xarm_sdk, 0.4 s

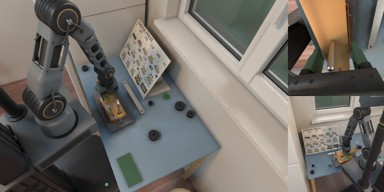R 335 26 141, 0 1 -100, 97 -24 0, 65. Base. Camera 44 -526 965, 42 41 -81, 74 -68 3
arm.set_servo_cartesian([334.6, 26.0, 141.3, 180.0, -0.3, 76.4])
arm.set_gripper_position(584)
base.move(0.0, 0.0, 0.0)

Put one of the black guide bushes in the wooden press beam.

arm.set_servo_cartesian([335.2, 27.2, 171.7, 180.0, 0.7, 77.9])
